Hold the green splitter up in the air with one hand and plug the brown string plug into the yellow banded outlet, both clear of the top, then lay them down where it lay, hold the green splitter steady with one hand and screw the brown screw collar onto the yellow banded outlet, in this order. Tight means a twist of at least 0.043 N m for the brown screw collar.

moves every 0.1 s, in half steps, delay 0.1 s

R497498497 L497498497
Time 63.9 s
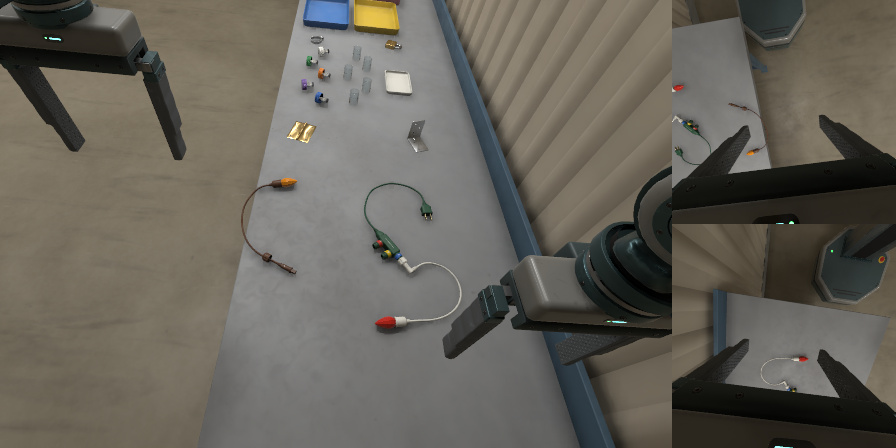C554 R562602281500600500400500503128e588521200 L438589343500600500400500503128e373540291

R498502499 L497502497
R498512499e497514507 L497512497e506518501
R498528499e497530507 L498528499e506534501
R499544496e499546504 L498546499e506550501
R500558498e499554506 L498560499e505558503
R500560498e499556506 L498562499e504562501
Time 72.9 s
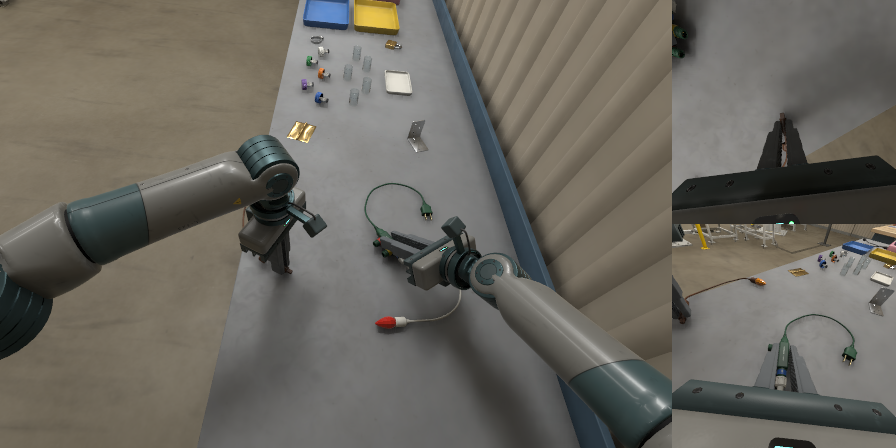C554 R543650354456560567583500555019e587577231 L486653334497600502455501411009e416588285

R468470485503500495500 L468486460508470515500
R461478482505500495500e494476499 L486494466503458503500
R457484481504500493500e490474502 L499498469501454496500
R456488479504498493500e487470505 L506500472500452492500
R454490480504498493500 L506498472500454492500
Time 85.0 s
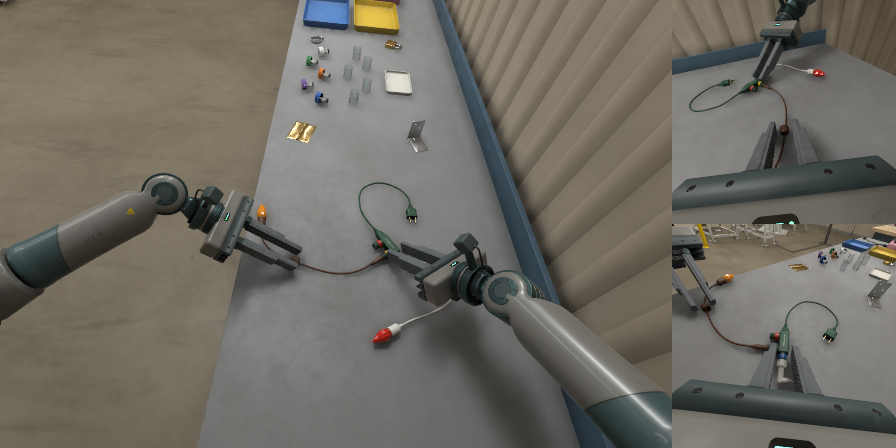C554 R548654348456560566583500555027e591582224 L496655340585550485483500402028e376627291

hold
hold
R497498497500500500473 L498496499500500500485
hold
hold
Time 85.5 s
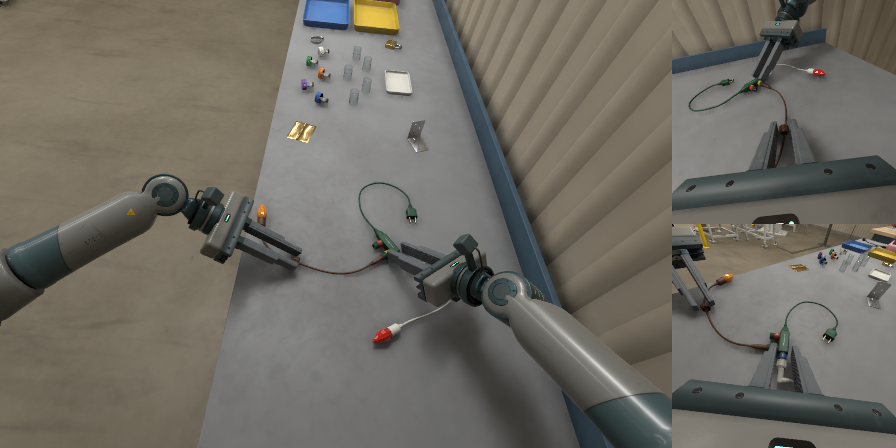C554 R548655348456560567583500555027e591582224 L496655340585550485483500402017e376627291

hold
R500496498
L498498499500500500494
hold
hold
hold
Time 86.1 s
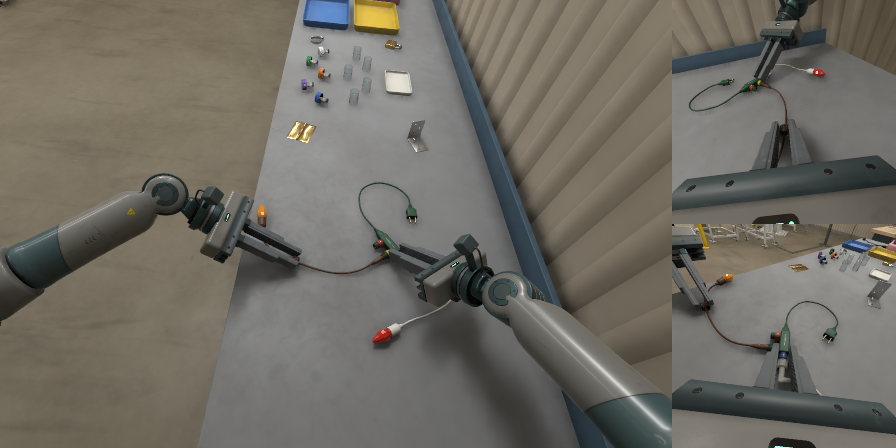C554 R548655348456560567583500555019e591582224 L496655340585550485483500402017e377627291

hold
L524496490500510500500
L550494484500518500500
L575494476
L585496476
L587498478502486501500
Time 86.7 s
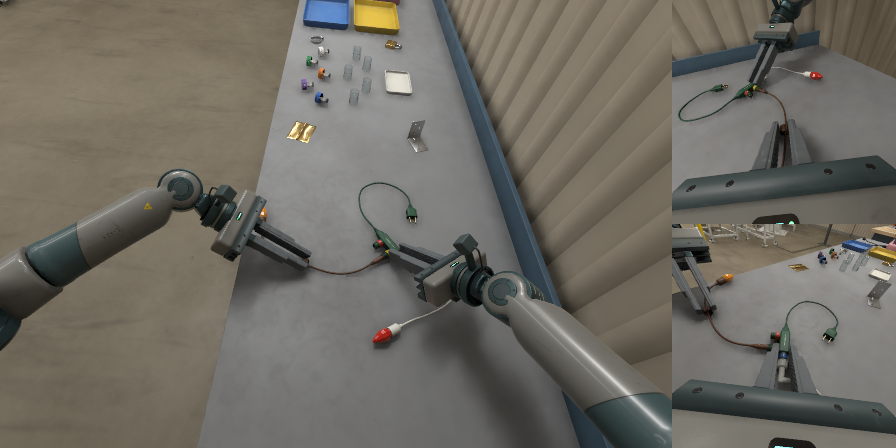C554 R548655348456560567583500555019e591582224 L504654338584550478475499403017e390625291

L584498480502468501500
L577496486502450500500
L564494493501442498500e472470511
L549494497501446496500e478450513
L534494498499454496500
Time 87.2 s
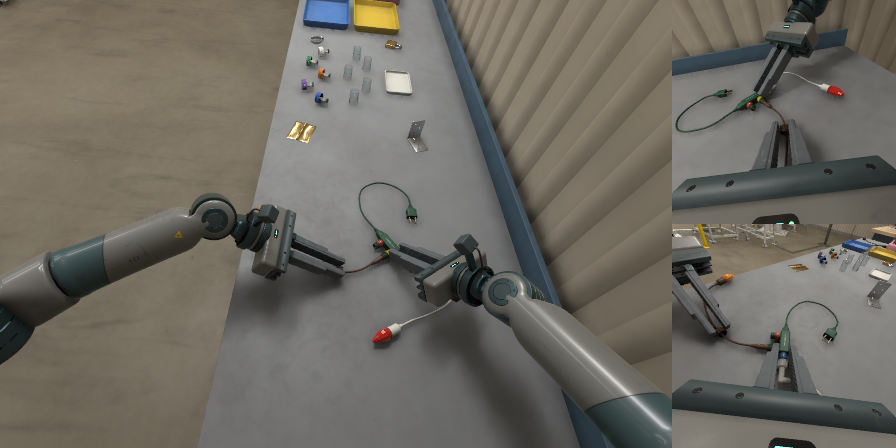C554 R548655348456560567583500555019e591582224 L521655336586551502502500400017e389620292

L522498499500460498500
L518498500500464500500e515446505
L518496500500464500500e522474499
L519496502500462498500e530506495
L518496506500460498500e535524492
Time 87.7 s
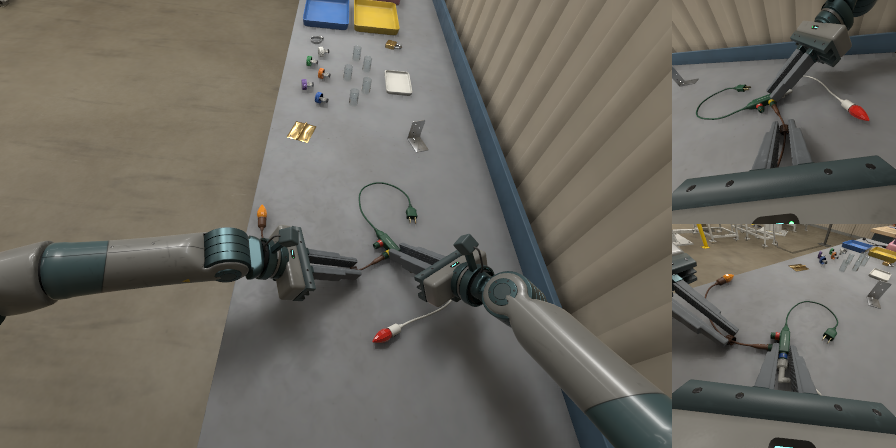C554 R548655348456560567583500555019e591582224 L527655336582551526530500405017e391611293

L518496508500458498500e542538488
L517494510501458498500e546542485
L512494507501468498500e538534487
Le525518492
L499496502
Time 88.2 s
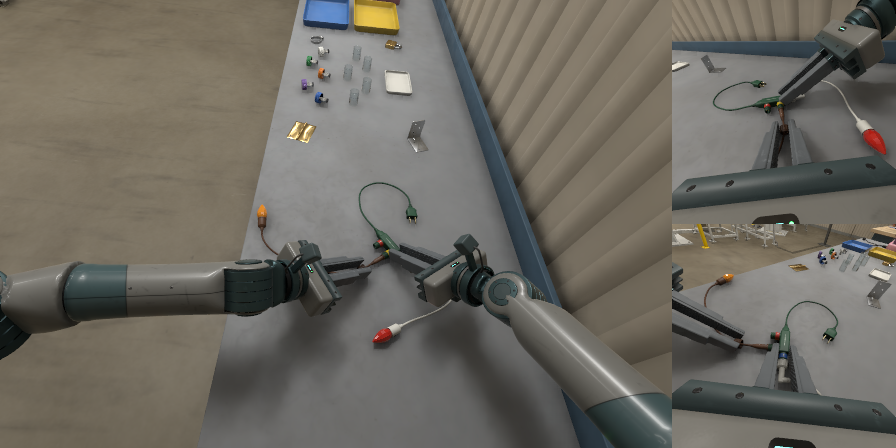C554 R548655348456560567583500555019e591582224 L531655338573550546553500415017e397617291

hold
hold
hold
L514494507497500505500
R498496499499500502500 L526494516493498506500
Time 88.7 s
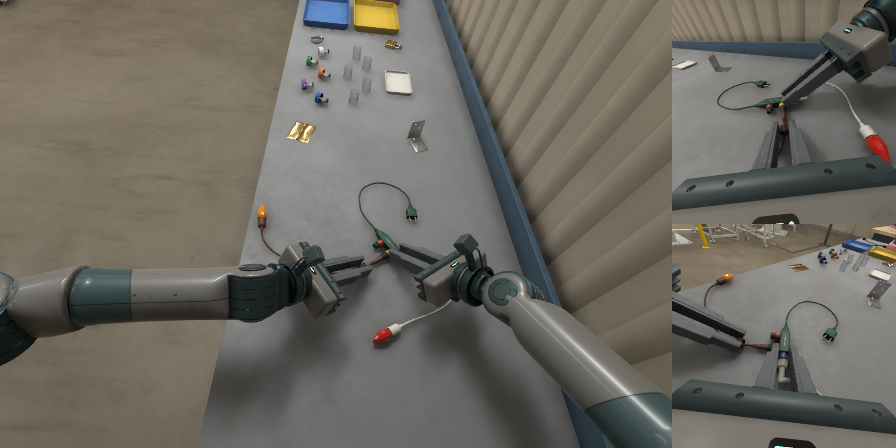C554 R548655348456560567583500555019e591582224 L531654338572550548556500417017e399617290

R498496499497500505500 L536494520485498499500
R500496498497500505500 L532496521477498491500
R500498498497500505500 L523496519474498484500
R498496499497500505500 L518496514475498481500
L510496508482498486500
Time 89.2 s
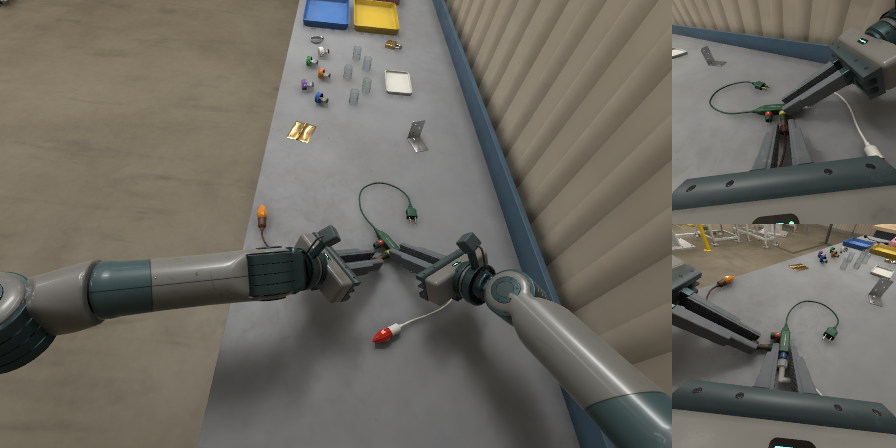C554 R548655348454560565583503555019e591583225 L537654343573554542556487418017e406615288

hold
L500496500
hold
hold
hold
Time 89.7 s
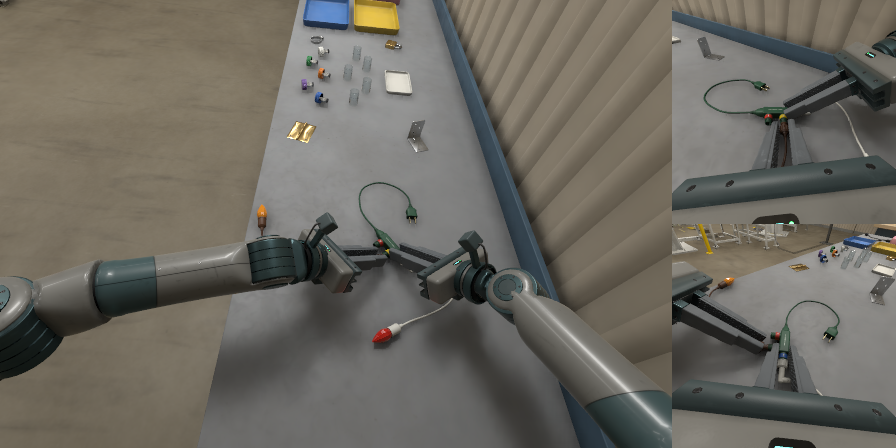C554 R548654348453560565583505555019e591584225 L538654344576553539556479420017e407616288

L502498501502502500500
L507498504
L510498506
L510498506501500498500
L507498504
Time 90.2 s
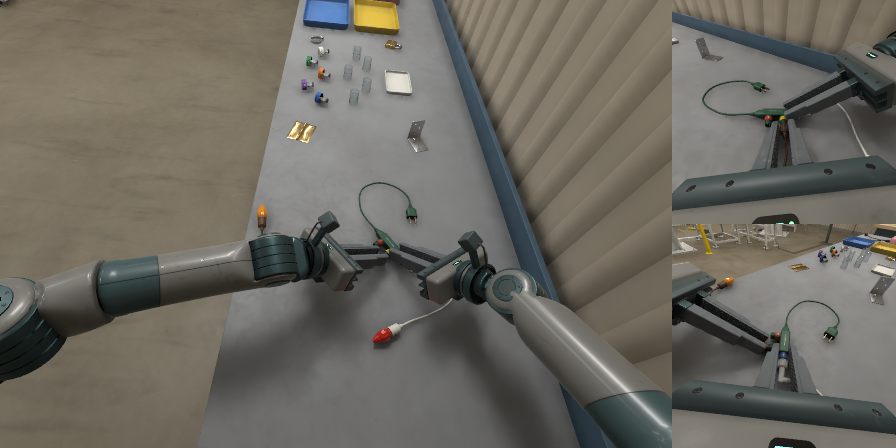C554 R548655348453560565583505555019e591584225 L540654345576552539555479419017e409616288

L505498503504500499500
L502496501512500507500
L501496498524500517500
L501496496534500523500
L501496496536502524500
